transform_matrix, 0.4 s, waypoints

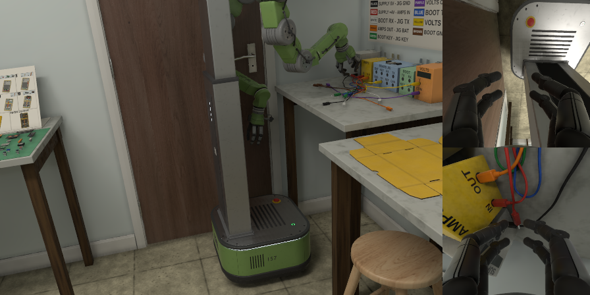R 567 123 914, 46 38 -80, -89 24 -39, 24, tips 18 -20 146, 18 20 147, -18 20 147, -18 -20 147. L 56 192 600, -25 0 -97, 0 -100 0, 50, tips 18 33 146, 18 -33 146, -18 -33 146, -18 33 146. Base. Camera -407 -1714 1305, 14 93 -35, 98 -19 -10
right matrix: -0.044 -0.886 0.462 0.567 -0.892 0.243 0.382 0.123 -0.451 -0.395 -0.801 0.914; gripper: 0.024; thumb: 0.018 -0.020 0.146; index: 0.018 0.020 0.147; middle: -0.018 0.020 0.147; ring: -0.018 -0.020 0.147
left matrix: 0.969 0.001 -0.248 0.056 0.001 -1.000 0.000 0.192 -0.248 0.000 -0.969 0.600; gripper: 0.050; thumb: 0.018 0.033 0.146; index: 0.018 -0.033 0.146; middle: -0.018 -0.033 0.146; ring: -0.018 0.033 0.146
base: 0.000 0.000 0.000

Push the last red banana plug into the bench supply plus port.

right matrix: -0.043 -0.885 0.464 0.577 -0.879 0.255 0.404 0.130 -0.476 -0.391 -0.788 0.896
left matrix: 0.969 0.001 -0.248 0.056 0.001 -1.000 0.001 0.192 -0.248 -0.001 -0.969 0.600; index: 0.018 -0.033 0.147; middle: -0.018 -0.033 0.147; ring: -0.018 0.033 0.147
